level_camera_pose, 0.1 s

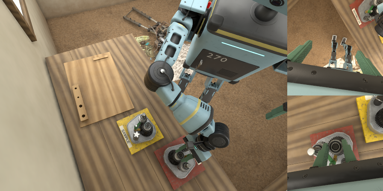R 235 721 91, -44 87 -23, -47 0 88, 34. L 517 443 161, 0 100 0, -94 0 34, 110. Base. Camera 1624, 8 88 47, 100 -9 0
R559680273456587477453500588034 L629611290500600500406500534110 B500500500

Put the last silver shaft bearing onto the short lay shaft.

R559682273456587477453500588000
